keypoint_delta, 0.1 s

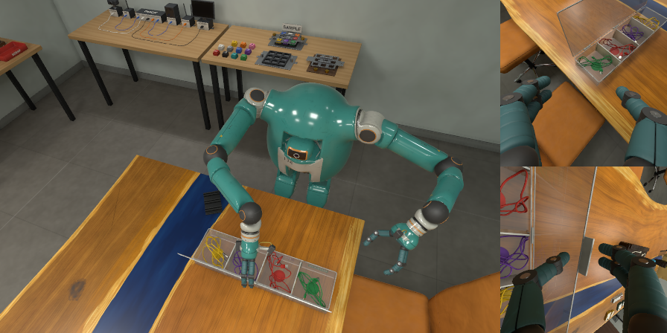R -47 1043 420, -6 82 -56, -9 -57 -82, 42, tips 0 -30 145, 12 30 147, -12 30 147. L 391 1022 478, -65 71 -28, -39 1 92, 98, tips 0 58 145, 12 -56 146, -12 -57 147. Base. Camera 2017, -3 75 66, 100 4 0

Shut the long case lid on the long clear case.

R504517511498496493498504505t500504500i500495500m500495500 L500500500498499505501499496t500500500i500499500m500500500 B500500500
